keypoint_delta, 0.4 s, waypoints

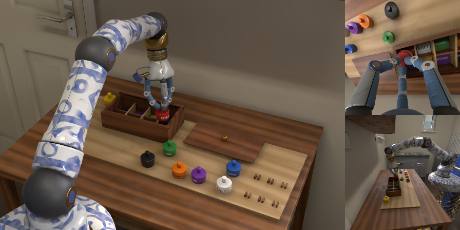R -52 918 1291, 6 96 -26, -30 26 92, 9, tips 0 -13 146, 12 6 146, -10 6 146. Base. Camera 1050, -1 60 80, 100 2 0

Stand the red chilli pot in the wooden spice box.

R500546500496502510501497494t501508496i488492493m511495494 B500500500
